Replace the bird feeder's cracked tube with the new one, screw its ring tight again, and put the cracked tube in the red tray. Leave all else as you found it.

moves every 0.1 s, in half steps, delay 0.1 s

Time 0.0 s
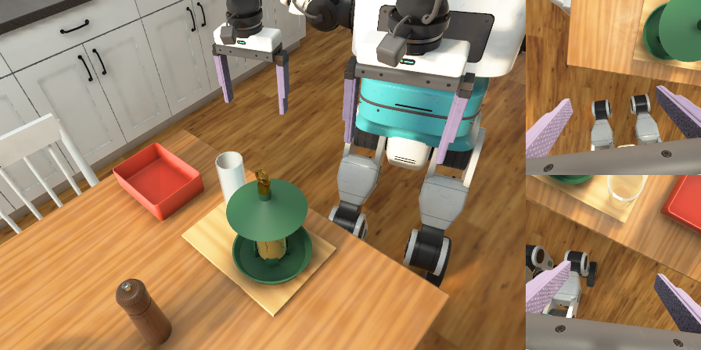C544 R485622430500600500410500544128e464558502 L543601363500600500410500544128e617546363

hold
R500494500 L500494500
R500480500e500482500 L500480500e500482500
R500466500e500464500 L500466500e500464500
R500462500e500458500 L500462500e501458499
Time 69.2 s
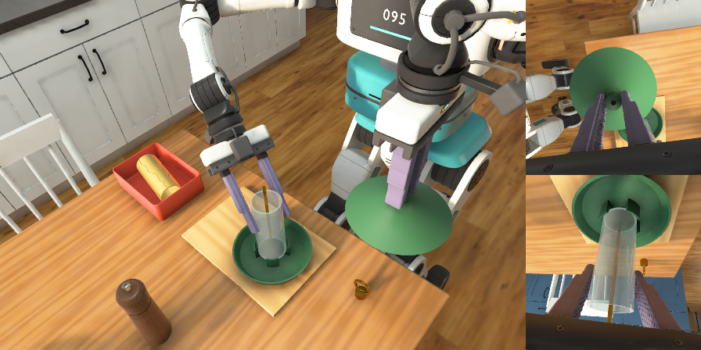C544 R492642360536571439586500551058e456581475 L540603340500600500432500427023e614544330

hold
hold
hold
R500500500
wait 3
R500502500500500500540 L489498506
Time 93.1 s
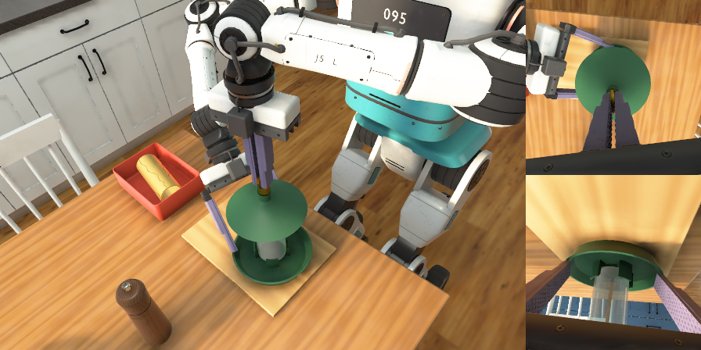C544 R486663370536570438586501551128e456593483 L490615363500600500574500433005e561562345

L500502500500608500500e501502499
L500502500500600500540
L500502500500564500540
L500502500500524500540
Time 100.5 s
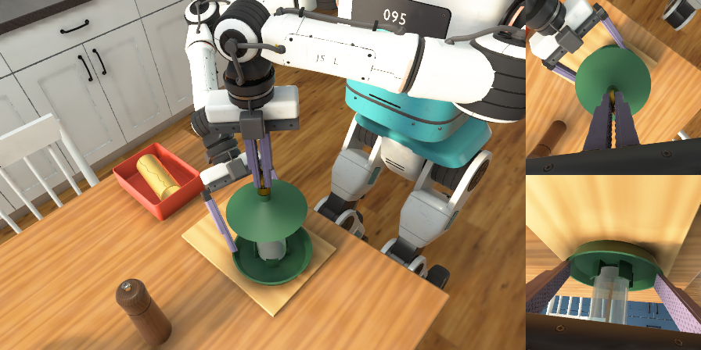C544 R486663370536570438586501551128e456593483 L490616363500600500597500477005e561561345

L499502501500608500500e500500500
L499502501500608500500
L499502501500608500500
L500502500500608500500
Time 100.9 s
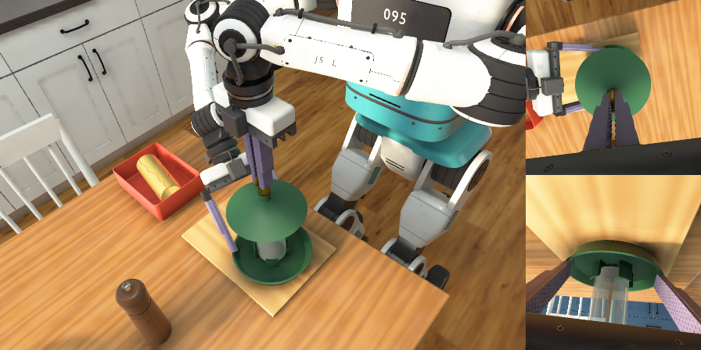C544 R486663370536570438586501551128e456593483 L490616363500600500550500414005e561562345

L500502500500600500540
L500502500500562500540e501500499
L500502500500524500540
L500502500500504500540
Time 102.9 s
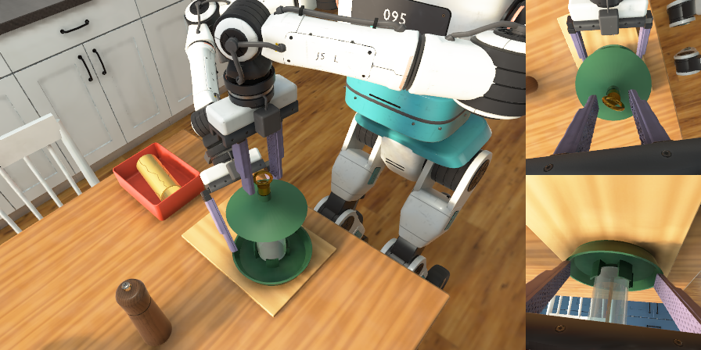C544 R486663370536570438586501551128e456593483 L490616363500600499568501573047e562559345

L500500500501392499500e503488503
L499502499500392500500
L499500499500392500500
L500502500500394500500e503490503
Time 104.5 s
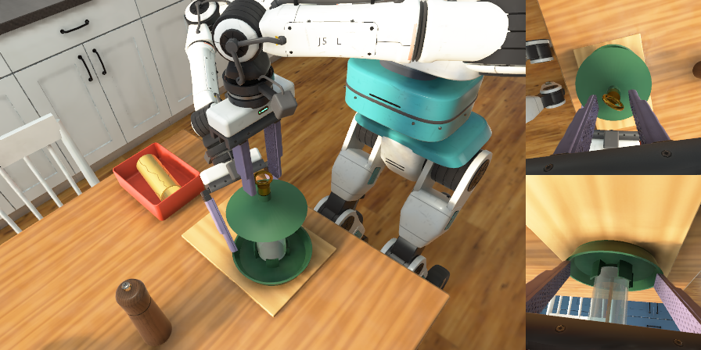C544 R486663370536570438586501551128e456593483 L490616363500600500438500421047e563548349

L499502499500478500500
hold
L499502499500500500460
L500500500500500500460
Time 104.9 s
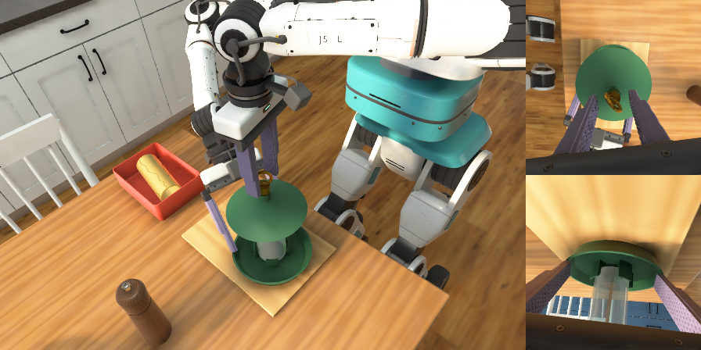C544 R486663370536570438586501551128e456593483 L490616363500600500446500416047e563548349

L500500500500500500460
L499500499
L499500499500502500465
hold
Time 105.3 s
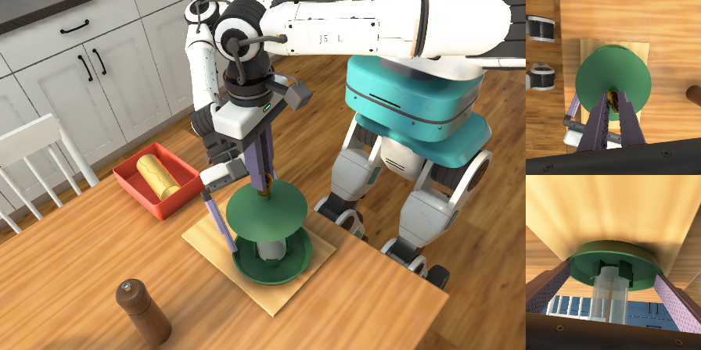C544 R486663370536570438586501551128e456593483 L490616363500600500446500416005e563548349

hold
hold
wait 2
L500502500500542500500
L500502500500586500500e500510494
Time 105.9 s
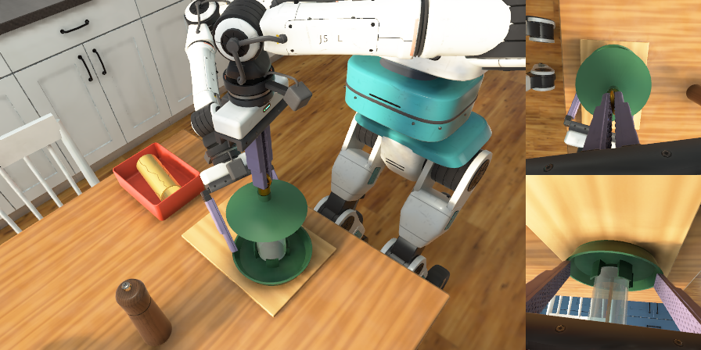C544 R486663370536570438586501551128e456593483 L490616363500600500443500418005e563549349

L500502500500604500500
L500502500500604500500
L499502499500604500500e498512493
L499502499500604500500
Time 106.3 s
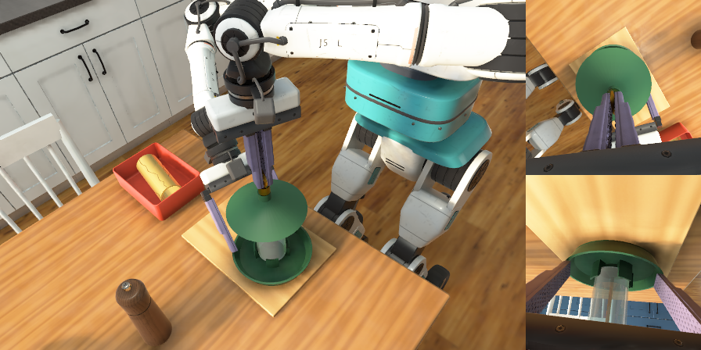C544 R486663370536570438586501551128e456593483 L490616363500600500402500481005e563551347

L499502499500604500500
L499502499500606500500e497512497
L499502499500606500500
L499502499500604500500
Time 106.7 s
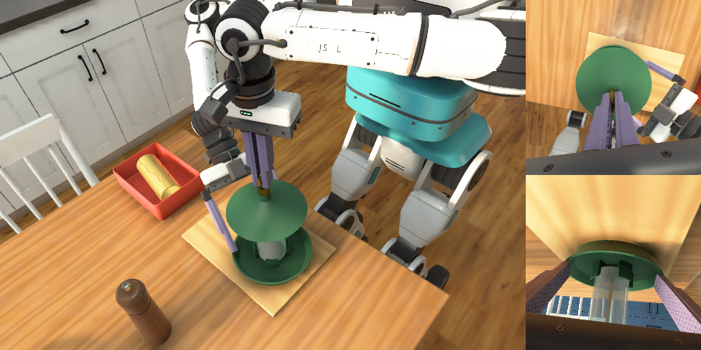C544 R486663370536570438586501551128e456593483 L490616363500600500417500556005e563554346

L499502499500604500500e498510496
L497502500500604500500
L497502500500604500500
L497502500500604500500e499508499
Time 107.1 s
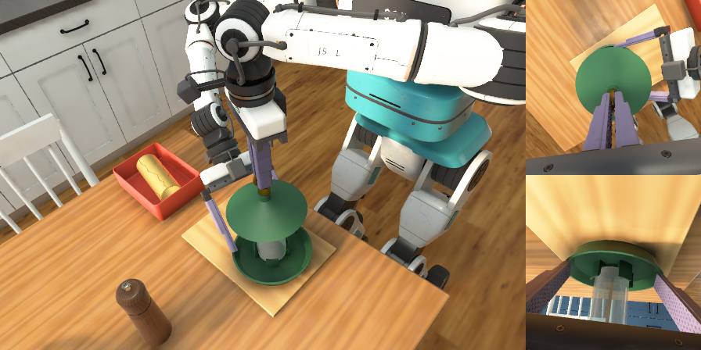C544 R486663370536570438586501551128e456593483 L490616363500600500481500598005e562557345

L497502500500606500500
L497502500500606500500
L497502500500604500500e499508499
L497502500500604500500
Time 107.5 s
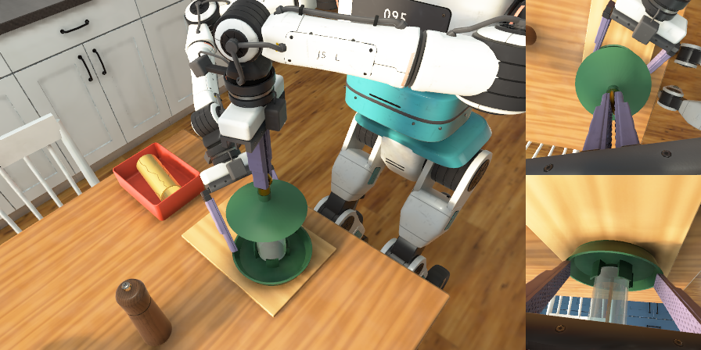C544 R486663370536570438586501551128e456593483 L490616363500600500556500583005e562559345

L499502501500604500500
L499502501500604500500e499506499
L499502501500606500500
L499502501500606500500
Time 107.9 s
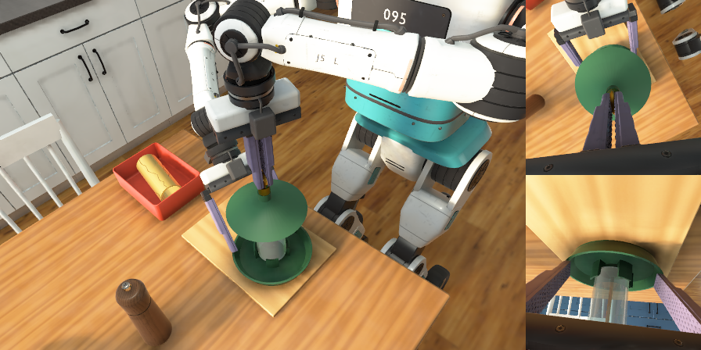C544 R486663370536570438586501551128e456593483 L490616363500600500598500519005e562561345

L499502501500606500500e497506500
L499502501500604500500
L499502501500604500500
L499502501500606500500e500504500
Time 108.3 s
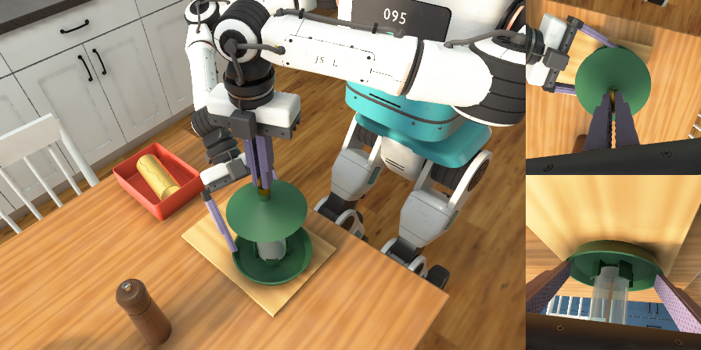C544 R486663370536570438586501551128e456593483 L490616363500600500583500444005e561562345

L499502501500606500500
L499502501500598500540
L500502500500560500540
L500502500500522500540
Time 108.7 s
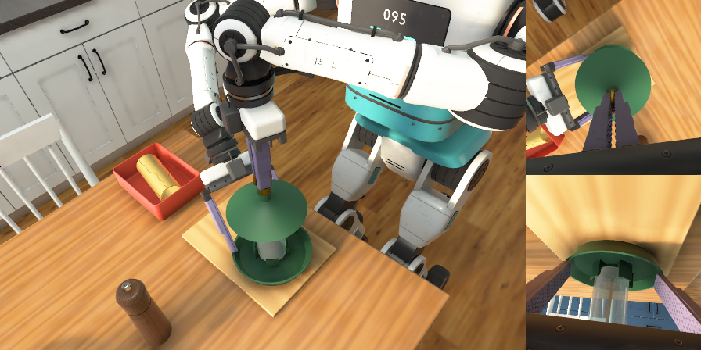C544 R486663370536570438586501551128e456593483 L490616363500600500524500403005e561564345

L500502500500504500540
hold
hold
L499502499500492500500
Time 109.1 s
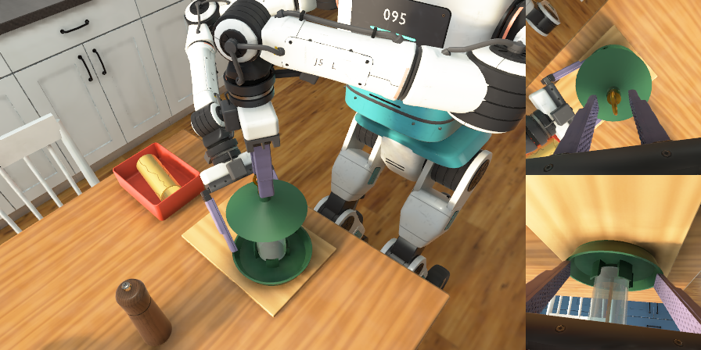C544 R486663370536570438586501551128e456593483 L490616363500600500520500402046e561564344

L499502499500458500500
L499500499500424500500e501490501
L499500499500408500500
L499500499500404500500
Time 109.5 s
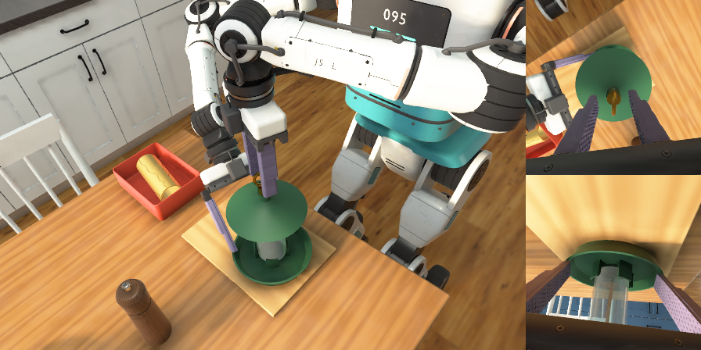C544 R486663370536570438586501551128e456593483 L490616363500600500556500417046e561562345

L499502499500404500500e503494500
L499502499500404500500
L500502500500404500500
L500502500500404500500e501492501
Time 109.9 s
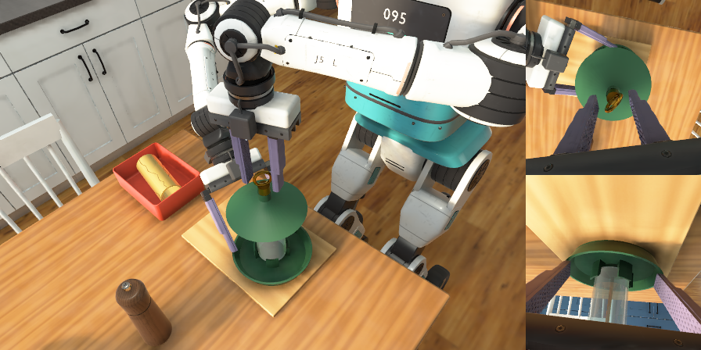C544 R486663370536570438586501551128e456593483 L490616363500600500597500475046e561562345

L499500499500404500500
L499500499500404500500
L499502499500404500500e503488503
L499502499500404500500
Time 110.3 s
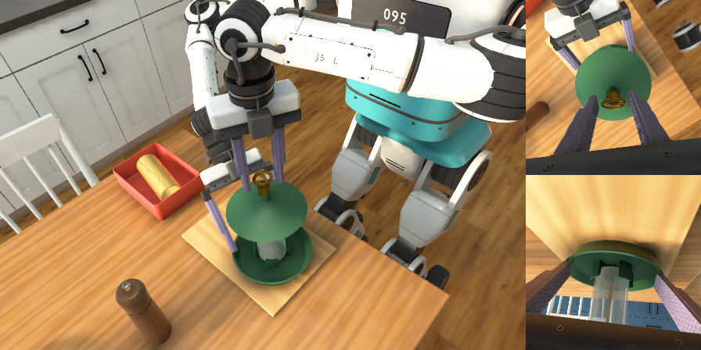C544 R486663370536570438586501551128e456593483 L490616363500600499589500545046e562560345

L500500500503406500500
L500500500503412500500
L499500499500444500500
hold
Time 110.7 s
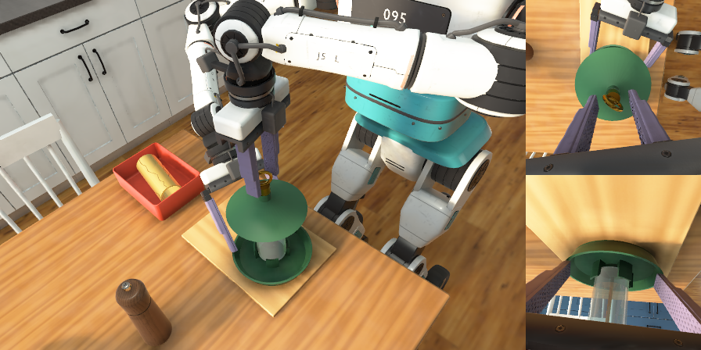C544 R486663370536570438586501551128e456593483 L490616363500600500547500588046e562559345

L499502499500498500500
L500502500500500500460
L500502500500500500460
L499500499501500499460
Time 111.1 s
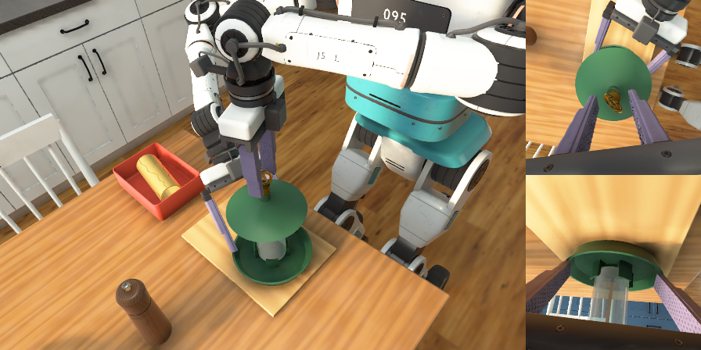C544 R486663370536570438586501551128e456593483 L490616363500600500539501592045e562559345

L499500499501500499466
hold
hold
hold
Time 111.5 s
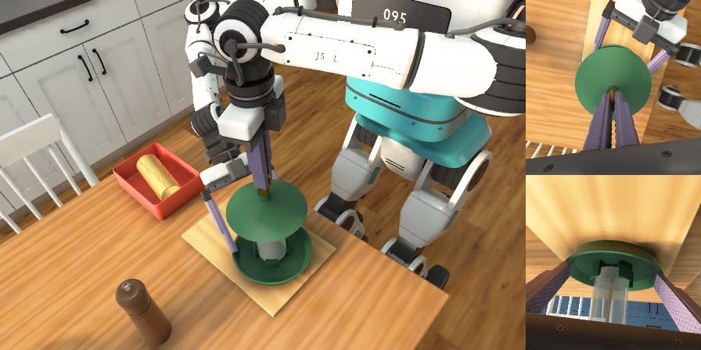C544 R486663370536570438586501551128e456593483 L490616363500600500539500592005e562559345

hold
R502520504 L497502500500516500500
R502522504 L497502500500532500500e501496501
L497502500500538500500
L499502501500540500500
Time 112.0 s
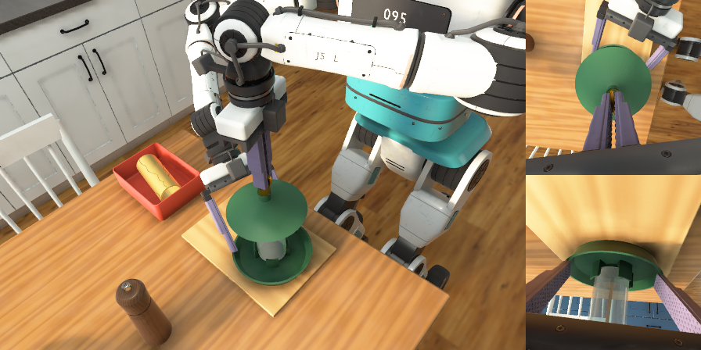C544 R486663370536569438586501551128e456593483 L490616363500600500552500585005e562558345

L499502501500540500500
L497502500500540500500
L497502500500540500500
L497502500500540500500
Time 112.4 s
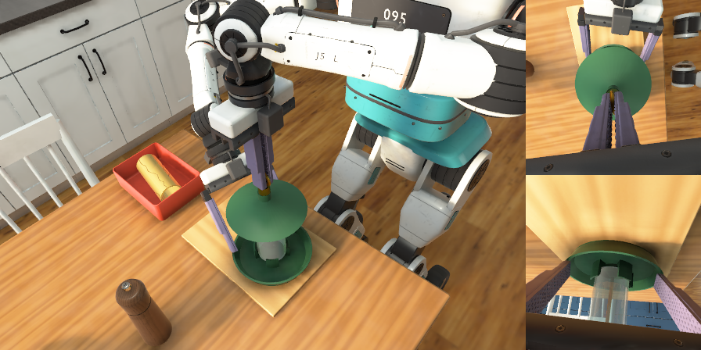C544 R486663370536569438586501551128e456593483 L490616363500600500575500567005e562560345

L499502501500540500500
L499502501500540500500
L500502500500542500500e501498499
L499502499500542500500
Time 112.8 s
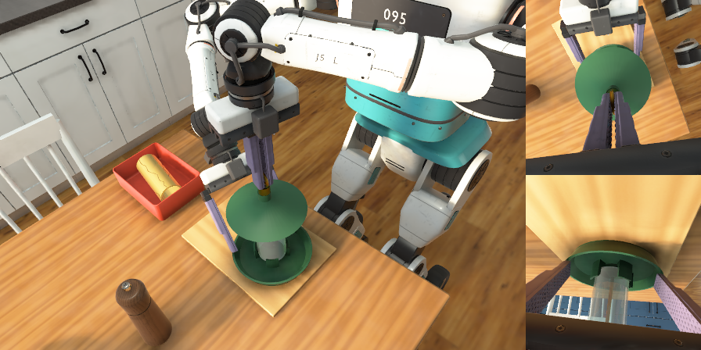C544 R486663370536569438586501551128e456593483 L490616363500600500590500543005e562560345

L499502501500542500500
L499502501500540500500
L499502501500530500500
L500502500500522500500
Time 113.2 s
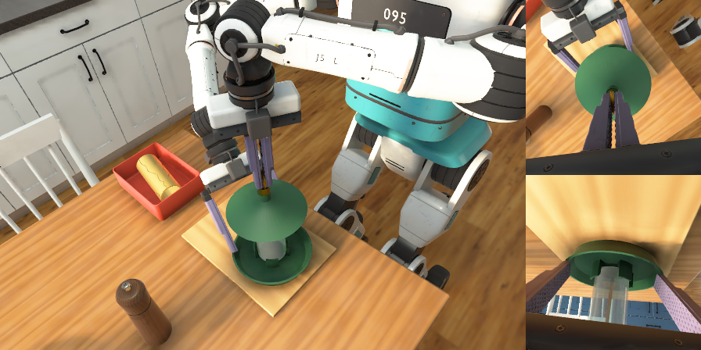C544 R486663370536569438586500551128e456593483 L490616363500600500599500517005e561561345

R499502499500500500500 L499502499500500500500
hold
hold
hold
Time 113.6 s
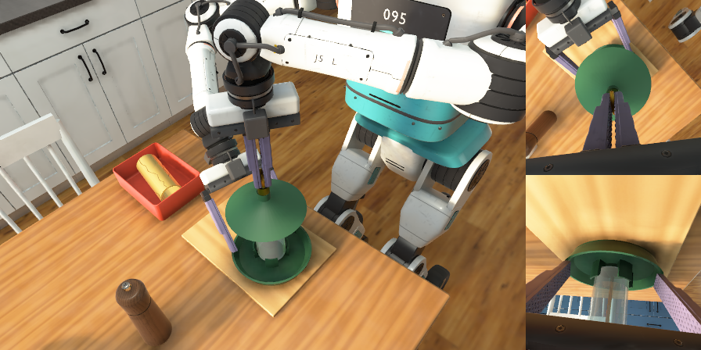C544 R486663370537569437586500550128e456593483 L490616363500600500599500515005e561561345

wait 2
R500510500
R500518500 L499502499500500500500
L499502499500510500500
R500520500 L499502499500520500500
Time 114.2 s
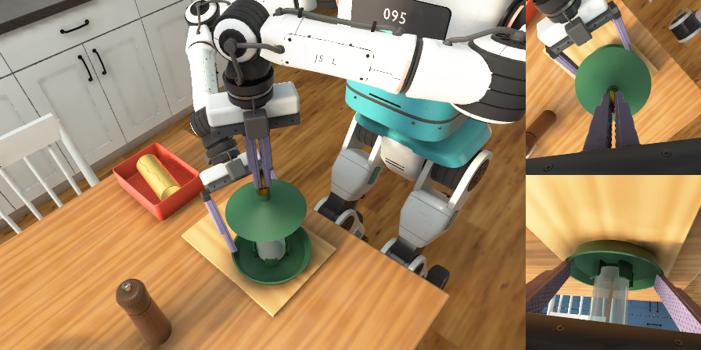C544 R486663370537568437586500550128e456594483 L490616363500600500599500515005e561561345

L499502499500518500500
hold
hold
L500502500500506500500
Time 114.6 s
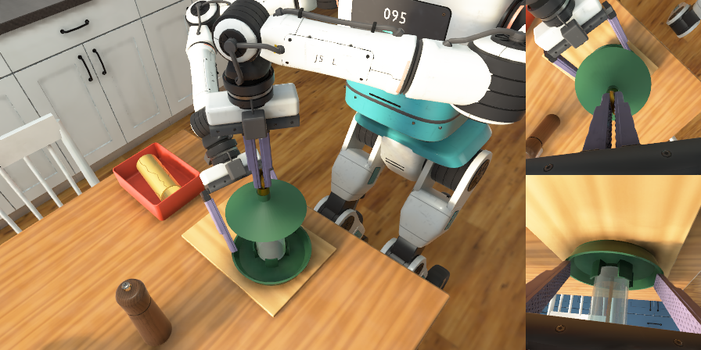C544 R486663370537568437586500550128e456594483 L490616363500600500600500508005e561561345

hold
L500502500500510500500
L500502500500518500500
L500502500500524500500
L500502500500528500500
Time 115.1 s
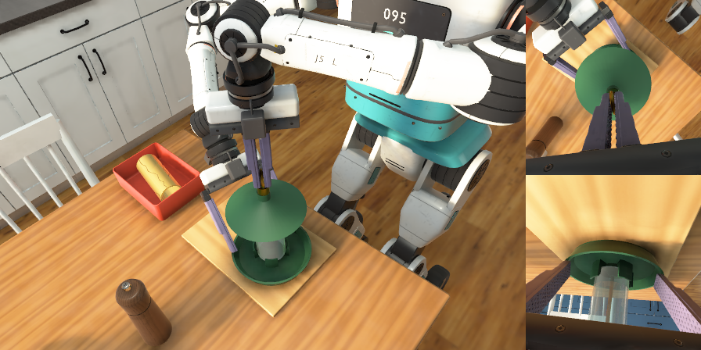C544 R486663370537568437586500550128e456594483 L490616363500600499600500500007e561562345

L500502500500522500500
L500502500501514499500
hold
L499502499500506500500
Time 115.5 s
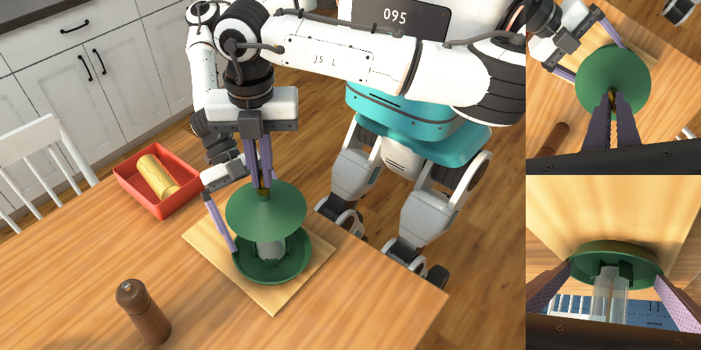C544 R486663370537568437586500550128e456594483 L490616363500600499600500492008e561562345

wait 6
L499502499500504500540
L499502499500504500540
L499502499500504500540
L499502499500504500540
L499502499500504500540
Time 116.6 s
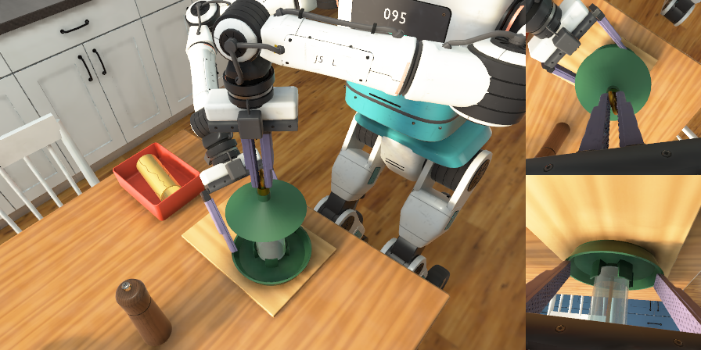C544 R486663369537568437586500550128e456594483 L490616363500600499600500491033e561562345

L499502499500502500537
hold
hold
hold
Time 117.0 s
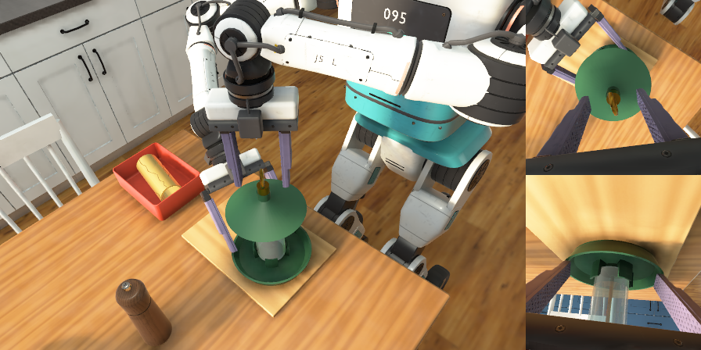C544 R486663369537568437586500550128e456594483 L490616363500600499599500490070e561562345

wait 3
R501516501 L498496496
R499508504 L500482497
R495492512 L501462499
R489468522 L507440498e505464510
R479444532 L521434497
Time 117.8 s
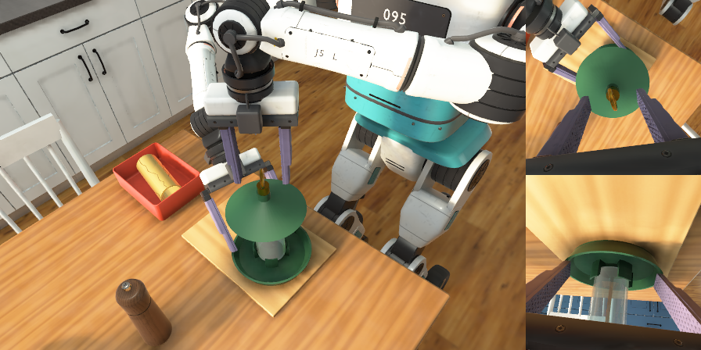C544 R485662371537569438586500551128e456592486 L490610362500600499600500490070e562558346

R474434544 L545442489
R469432550 L565458480e557472465
R468430554 L582472477e575470457
R469432556 L589482478e581478457
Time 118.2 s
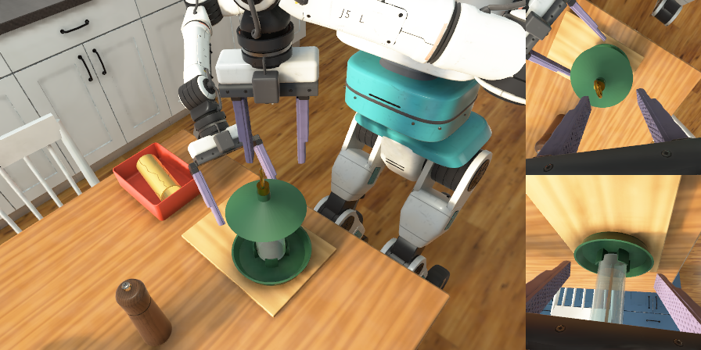C544 R479648381536569437586500550128e456585499 L501599360499600499600501490070e573551339

R469436553 L588484479e580478464
R473448543 L571488483e568478477
R482466529 L549492487
R491482516 L528496493
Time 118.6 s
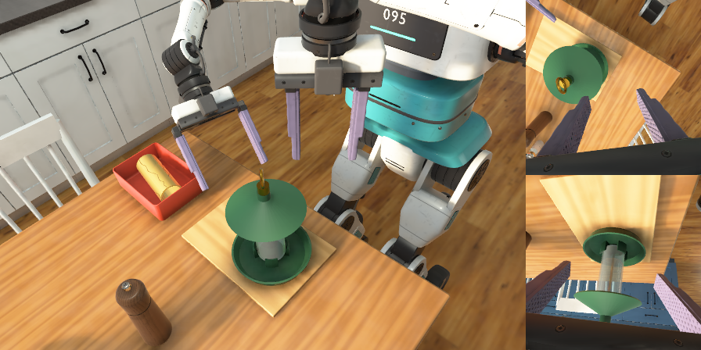C544 R473635391536569437586500550128e458581508 L518595355499600499600501490070e588547333

hold
R499498501
hold
hold
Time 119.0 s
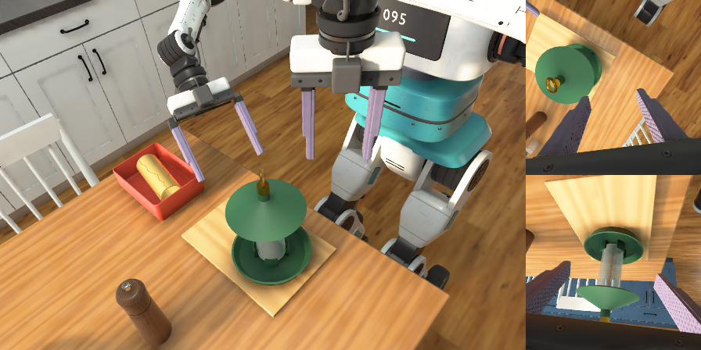C544 R472633393536569438586500550128e458581509 L520595355499600499600500490070e589547333

hold
hold
L500500500
hold
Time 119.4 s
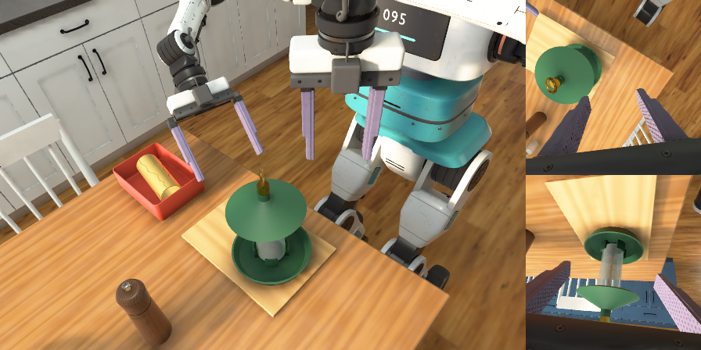C544 R472633393536569438586500550128e458581509 L520595355500600499600500490070e589547333

hold
hold
hold
hold
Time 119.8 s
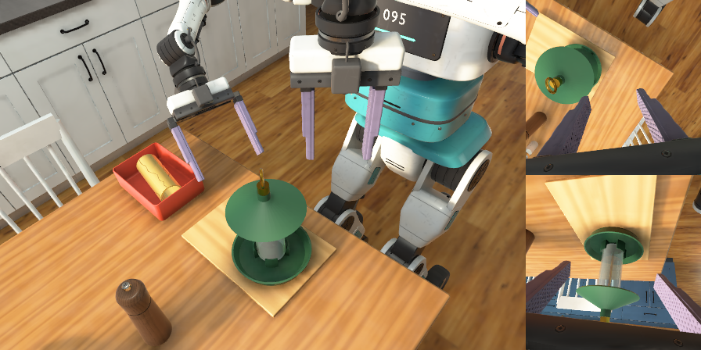C544 R472633393536569438586500550128e458581509 L520595355500600499600500490070e589547333

done
